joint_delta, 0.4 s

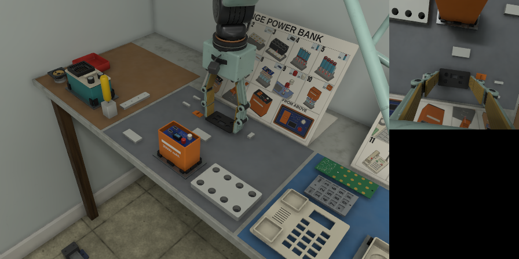R joints 37 53 85 0 42 -127, 745 -537 26, 0 0 -100, 100 1 0, 99. Torso joints 150. Camera 261 115 643, 52 -57 -64, -73 -69 1

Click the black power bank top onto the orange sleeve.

R496482508500510504488
